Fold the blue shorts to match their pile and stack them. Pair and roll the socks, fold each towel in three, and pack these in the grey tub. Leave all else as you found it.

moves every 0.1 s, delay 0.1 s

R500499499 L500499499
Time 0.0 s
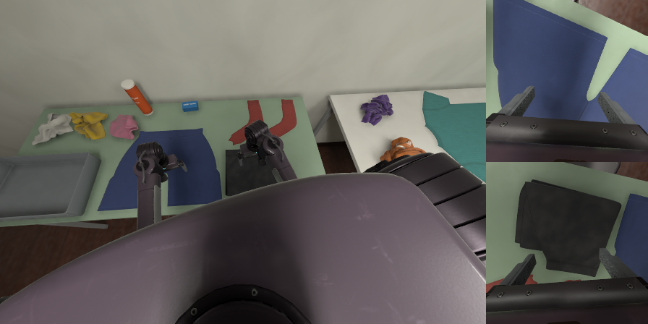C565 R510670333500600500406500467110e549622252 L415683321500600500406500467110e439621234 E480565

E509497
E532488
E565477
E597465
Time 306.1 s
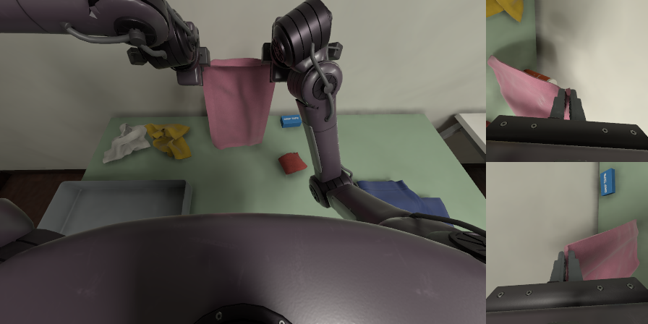C562 R520567365500564577501577436004e558605286 L468569364500564577500423564007e401508288 E500562

R502508517e499500500 L498515518
R501515506499500501500e502505494 L499522507499499500500
R501525489496500501500e505511486 L500528489496499500500
R502532476494500500500 L501530476494500500500
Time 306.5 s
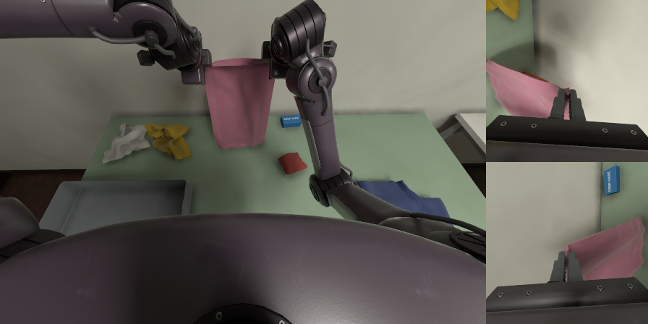C562 R520573370499566575500575434004e559607283 L468577369499566575499425566007e402512290 E500562

R502531472494500499500 L500530472494500500500
R501529473494500499500 L500529472494500500500
R501529474494500500500 L500529473494500500500e501506504
R501528474494500500500 L500528473494500500500e502505504
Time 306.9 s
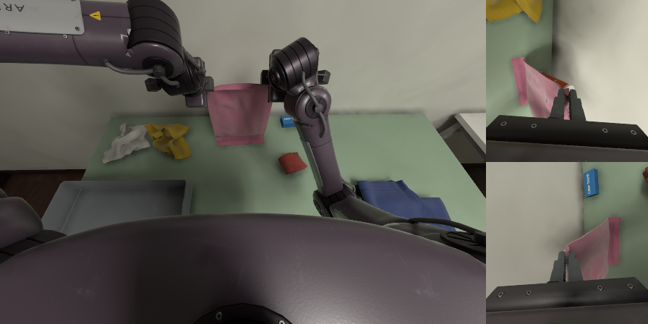C562 R521586359499572569501569428004e563613273 L468590359499572569499431572007e401515293 E500562

R502527472495500500500 L501527471494500500500e502506505
R502526470495500500500 L501526470495500500500
R501526470494500500500 L501525470495500500500
R501526470494500500500 L500526470494500500500
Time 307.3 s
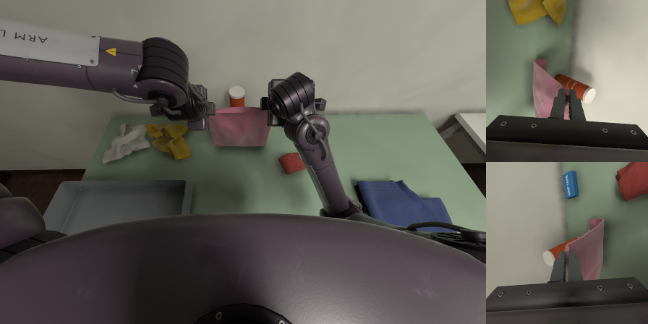C562 R521599347499577564501564423004e568617262 L468603346500578563499437578007e402518295 E500562

R501527470494500499500 L500527471494500501500
R501527470493501499500 L500527470494500501500
R501526468493501500500 L501526467494500500500e507508508
R501525465494500500500 L501525464494500500500e508507508
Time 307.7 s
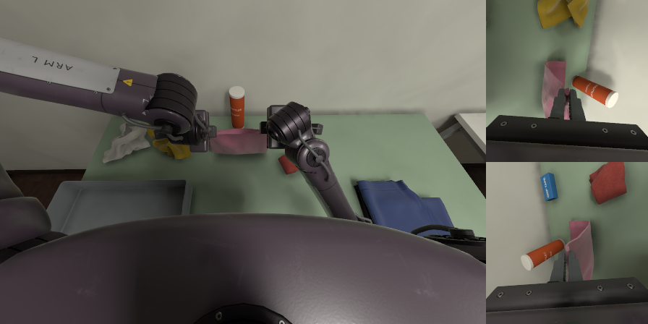C562 R521611334499583556501556417005e574619251 L468615334499583556500444583007e404522298 E500562

R501525462494500500500 L500525462494500500500e509510509
R501526462494500500500 L500525462494500500500e509512510
R501526465494500500500 L500525464494500500500e511514511
R501526468493500500500 L500526468493500500500e511516510
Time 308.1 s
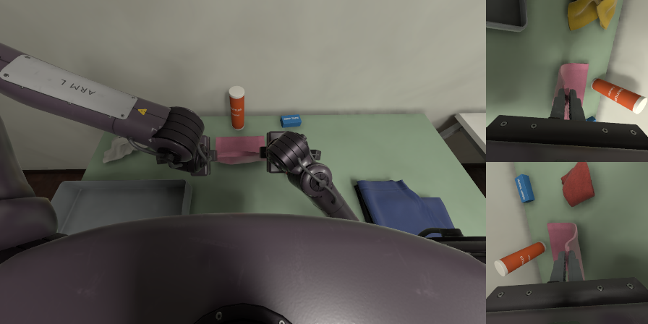C562 R521622318499587549501549413005e584617240 L468626318500588548500452588006e409527303 E500562

R500527473492500500500 L500527473492500500500
R500528479491500499500 L500528479492500500500
R500530487490500499500 L500530487491500500500
R500532494489500500500 L499532494488500500500
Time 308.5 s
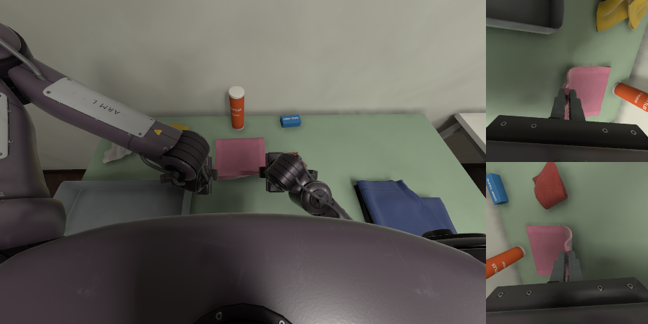C562 R521634308499593538501538407005e584616231 L468638307500593538500462593006e410536306 E500562

R500534499486500500500 L499534499485500500500
R500533503483500499500 L499533503483500500500e493514498
R500530509483500499500 L499528507483500500500
R500526515483500499500 L500523513483500499500
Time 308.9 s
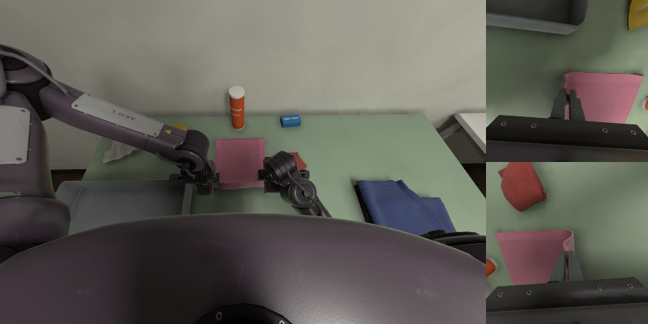C562 R521649309499599516501516401005e566621228 L468653307499599516499484599006e408543306 E500562

R501523521483500499500 L500519517483500499500e498520501
R500522525484500500500 L500517520483500499500e505521503
R500520525484500500500 L499516521483500500500
R501519524484500499500 L500515521484500500500
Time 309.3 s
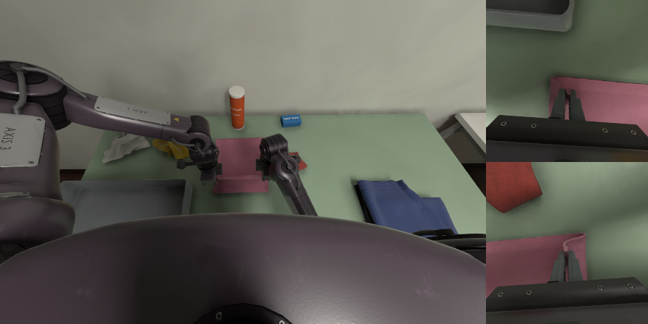C562 R521659318500600490501490400005e550622242 L468661315500599490499510599006e411550307 E500562

R501518525484500499500 L501514522484500500500
R500515523486500500500 L500512521485500500500
R500510517489500500500 L500508517489500500500
R501506510493500500500 L500504510493499500500
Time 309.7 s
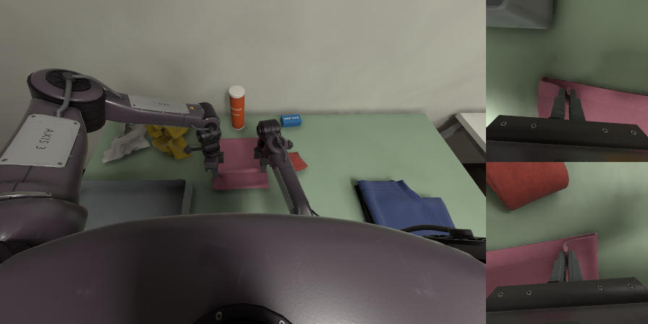C562 R521667328500595467501467405004e543618259 L468667324500594467499533594006e423555310 E500562

R501502503 L500501503
L500499500
hold
hold
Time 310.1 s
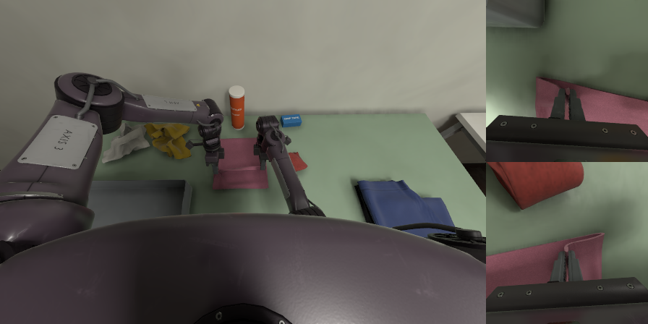C562 R521668330500593464501464407004e542618262 L468668326500593463499537593006e425556311 E500562

hold
hold
R501500500 L500500500
R501501500
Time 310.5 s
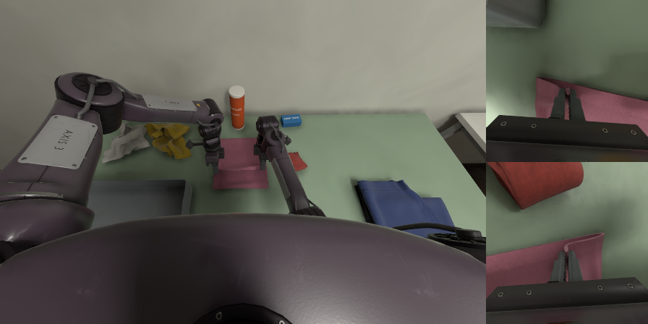C562 R521668330500593464501464407004e542618262 L468668326500593463499537593006e425556311 E500562

R500500500
hold
hold
R501500499499500500522 L499499499500500500520
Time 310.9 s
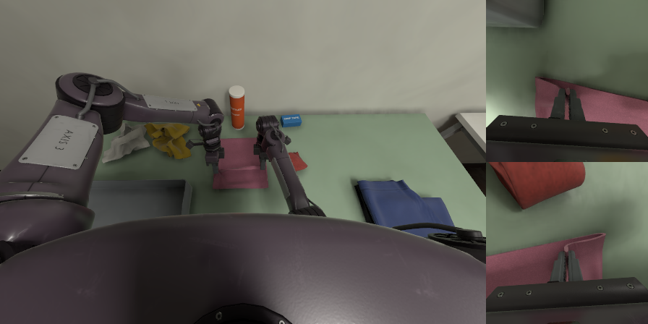C562 R521668331500593464501464407004e542617262 L468668326500593463499537593006e426556311 E500562

hold
L500499499
hold
hold
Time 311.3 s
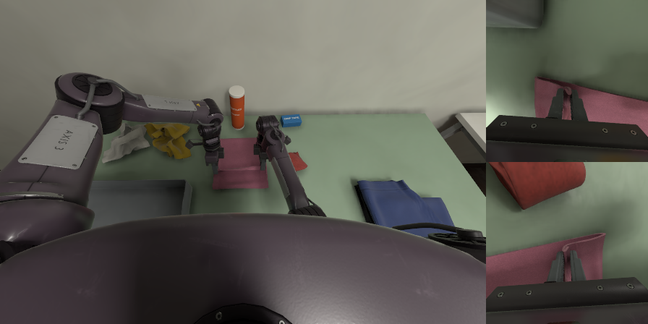C562 R521668331500593463501463407025e542617263 L468668326500593463499537593025e425556311 E500562

hold
hold
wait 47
R500498498 L500499498
hold
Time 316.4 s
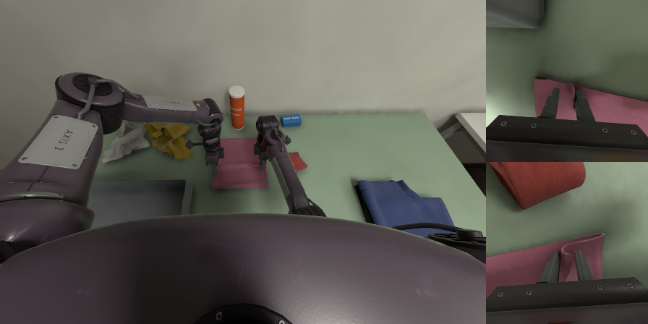C562 R521668331500593463501463407026e542617263 L468668326500593463499537593026e425556311 E500562

R500499498
hold
hold
R500501502504500500500 L501501502504501500500
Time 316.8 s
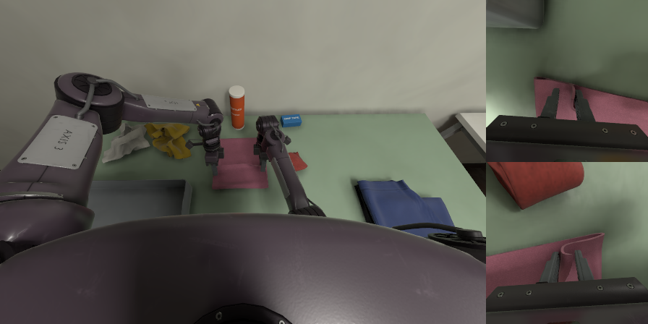C562 R521668331500593463501463407026e542617262 L468668326500593463499537593026e425556311 E500562

R500503505508500500500 L501502506508501500500
R500503509512500499500 L501502510511500500500
R501503514514500499500 L501502515514500500500
R501502519514500500500 L500502519514500500500
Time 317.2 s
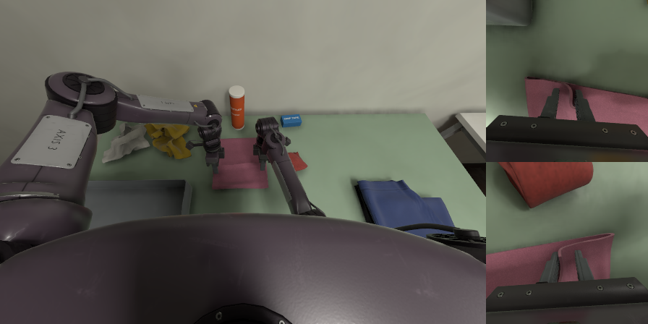C562 R521670335501598478501478402026e545619259 L468669331500598478500522598026e422555310 E500562

R500501521512500501500 L500501522512500500500
R500500519509500501500 L500500519509500500500
R500500514506500500500 L500500513506500500500
R500499507 L500499506
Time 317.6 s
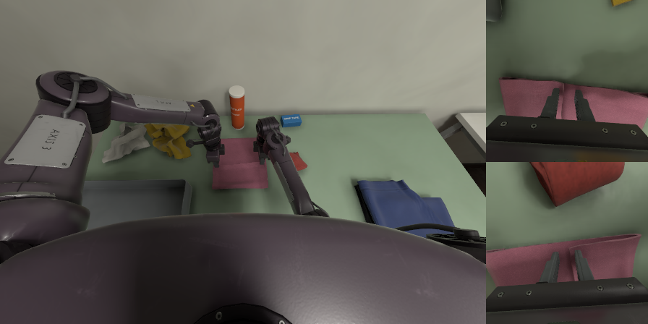C562 R520670343500600492501492400026e546619260 L468670339500600492500508600026e420555310 E500562

hold
L500499499501500500500
Le503499501
hold
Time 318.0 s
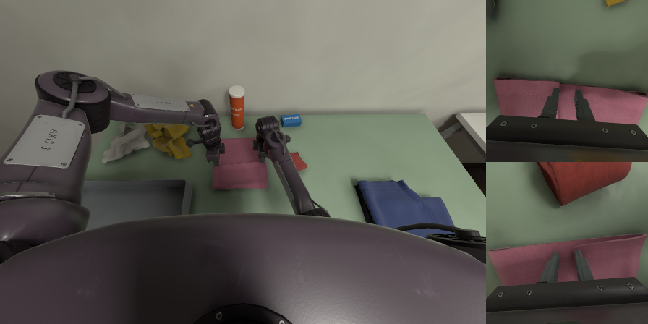C562 R520670344501600493501493400026e546619261 L468670340500600493500507600026e420554310 E500562

hold
hold
hold
R501493506503500500512 L500493506502500500512
R501486515505500500500 L500486514504500501500
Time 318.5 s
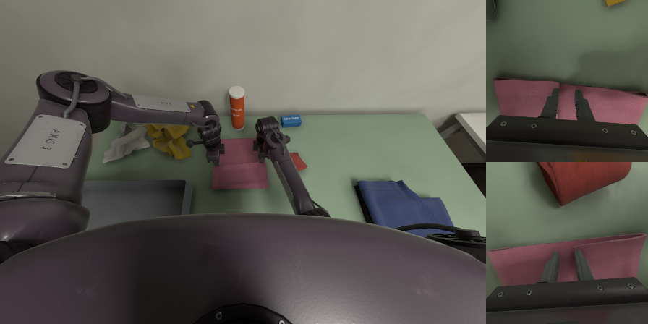C562 R520670344500600493501493400026e546618261 L468670340500600493500507600026e420554310 E500562

R501481523505500501500 L501482523504500501500
R501481528504500501500 L501482529504499500500
R501485531 L500485532
R501490532 L500490534501500500500
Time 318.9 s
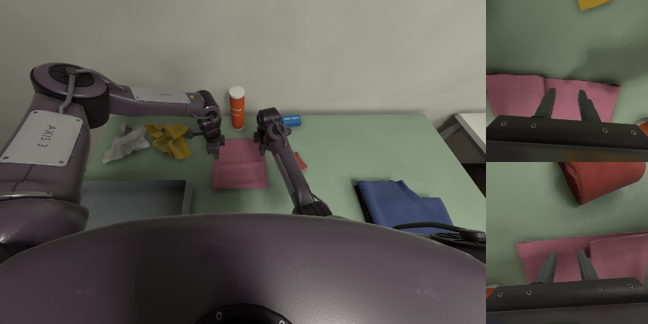C562 R521663355500600500501500400038e545615270 L468663351500600499499501600038e423551311 E500562

R501493532501500500500 L501493535e529501507
R501494530 L500495534e531505505
R501496524 L501495528
R500498516 L500497518
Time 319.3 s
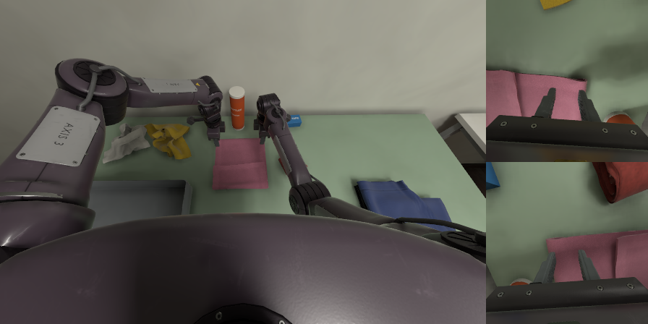C562 R521661369500600500501500400038e543607281 L468661366500600499499501600038e434552312 E500562

R500498507 L500498508
L500499501501500500500
hold
hold
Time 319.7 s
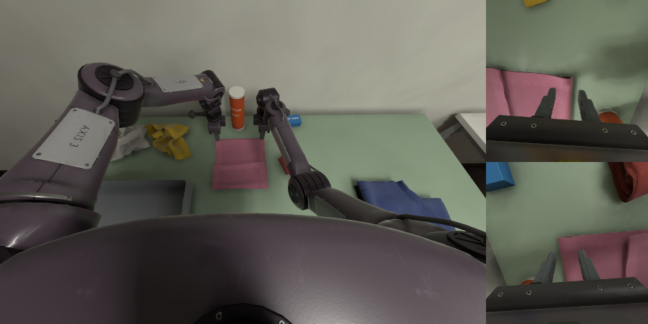C562 R521660372500600500501500400038e543606283 L468661370500600500499500600038e436553312 E500562

R501506500500500500492 L499505499500499500492
R501512501500499500500 L499512499500498500500
R500518502500497500500 L500518498500498500500
R500521503500497500500 L500521499500497500500
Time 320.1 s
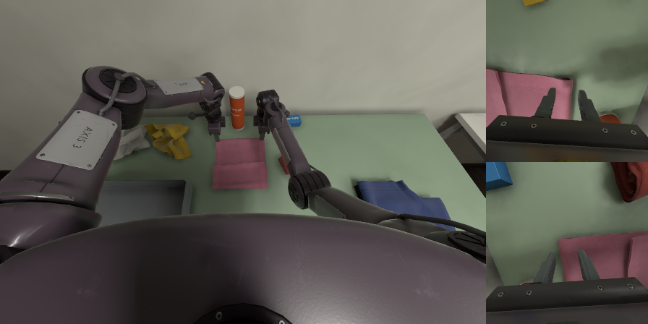C562 R521664373500600500502500400036e543605285 L468664370500600500497500600038e438557312 E500562

R500518502500498500500 L499518499
R500512501500498500500 L499512498501498500500
R500504500 L499505498
R500500498
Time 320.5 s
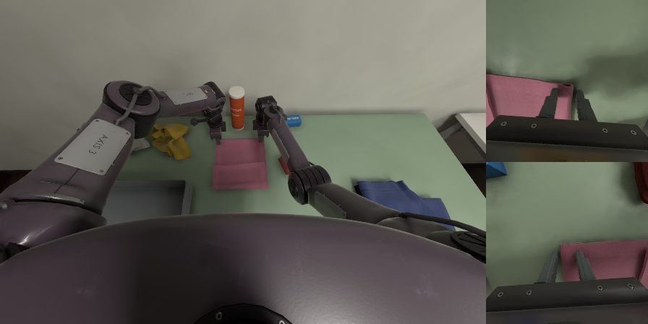C562 R521671374500600500506500400031e543603287 L468671370500600500494500600030e440562311 E500562

hold
hold
hold
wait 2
L499499497
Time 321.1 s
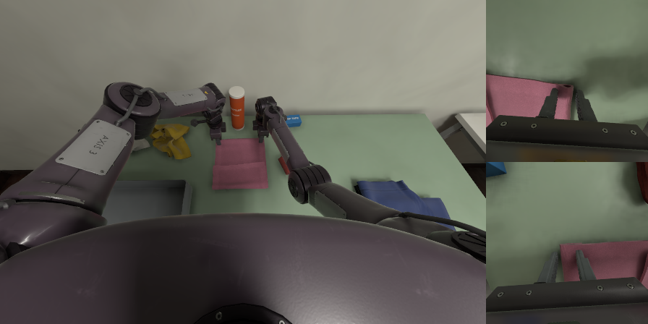C562 R521672374500600500506500400030e543603287 L468672371500600500494500600030e440562311 E500562

hold
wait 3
R501500499 L500500498
R501501499 L500501498
L500502498
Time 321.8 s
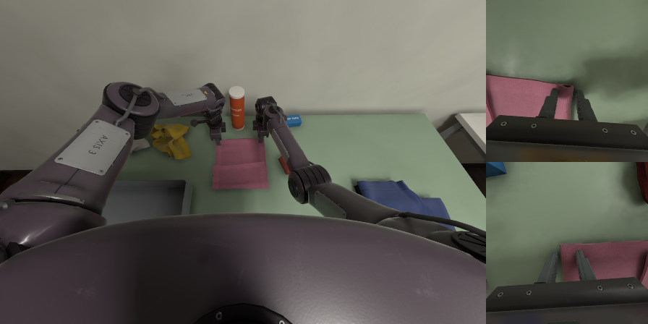C562 R521672374500600500506500400031e543603287 L468672370500600500494500600030e440562311 E500562

R500500498
R500501498 L500501498
hold
hold
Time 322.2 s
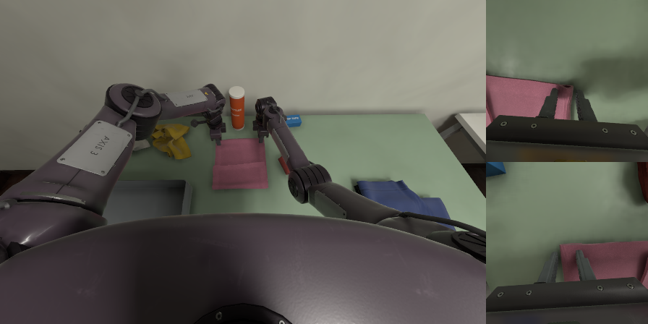C562 R521672374500600500506500400030e543603287 L468672371500600500494500600030e441563311 E500562

R500500498500500500470 L500501498500500501470
hold
hold
hold
